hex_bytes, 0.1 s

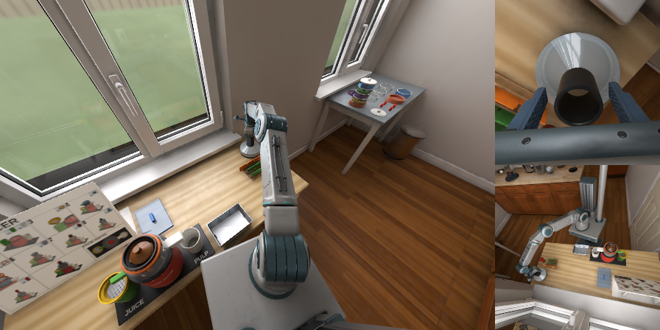R 18 679 803, 0 100 1, 21 -1 98, 77. Base. Camera 775, 0 75 66, 100 0 0

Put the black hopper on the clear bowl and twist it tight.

800800800800800800AA7800800800
